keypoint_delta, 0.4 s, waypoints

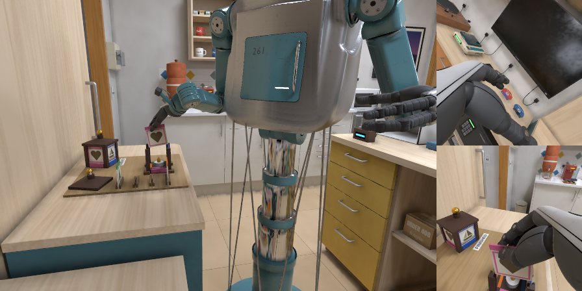R -245 186 969, -63 77 1, -13 -12 98, 0, tips 15 41 124, 24 52 125, 6 52 125. L 255 49 447, -91 15 38, 36 -16 92, 96, tips 15 12 123, 21 -106 124, 4 -106 125. Base. Camera 375, 0 25 97, 100 -1 0

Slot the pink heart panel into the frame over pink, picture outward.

R499512499500500500500500500t507543472i493476487m497478486 L500500500 B500500500
